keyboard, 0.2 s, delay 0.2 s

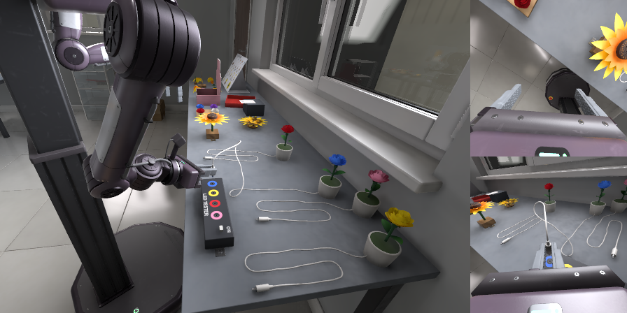R -56 366 541, 66 38 65, 70 0 -72, 11. L -279 289 1040, 0 100 0, 65 0 -76, 110. Base. Camera 456, 2 50 86, 100 -5 0

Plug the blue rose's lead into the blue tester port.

R> a1 f12 x11
